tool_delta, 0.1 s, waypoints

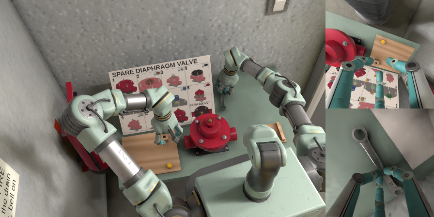R 169 1286 969, -11 99 1, -46 -6 89, 5, tips 0 -6 146, 16 9 147, -6 3 147. L -91 1090 626, 0 100 0, -55 0 -83, 34, tips 0 25 147, 22 -12 146, -21 -12 147. Camera 1307, -8 82 57, 100 10 0

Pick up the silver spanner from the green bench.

R493500421500500500525t500525482i467480474m532482470 L501500500500500500501t500500500i500500500m500500500
